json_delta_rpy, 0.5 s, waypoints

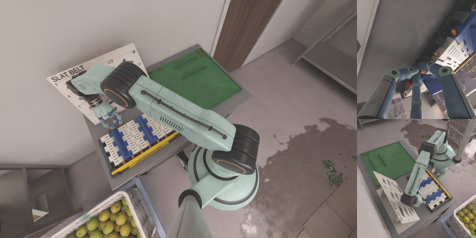R 410 345 836, -54 -3 -84, -84 -4 54, 5, tips 0 -2 144, 14 8 146, -12 7 146. Base. Head -34 68. Camera 21 178 1481, 32 -21 -92, -55 -83 0

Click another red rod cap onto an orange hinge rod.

{"arm": {"position": {"x": -4.6, "y": 0.0, "z": -0.1}, "rotation": {"roll": 0.0, "pitch": -0.1, "yaw": 0.0}, "grip": 0.00, "thumb": {"thumb_x": 0.0, "thumb_y": 0.6, "thumb_z": -0.2}, "index": {"index_x": -16.0, "index_y": -5.1, "index_z": -8.1}, "middle": {"middle_x": 17.1, "middle_y": -2.8, "middle_z": -8.1}}, "base": {"forward": -0.1, "left": 0.0, "turn_left": 0.0}, "head": {"pan": 0.1, "tilt": -0.1}}
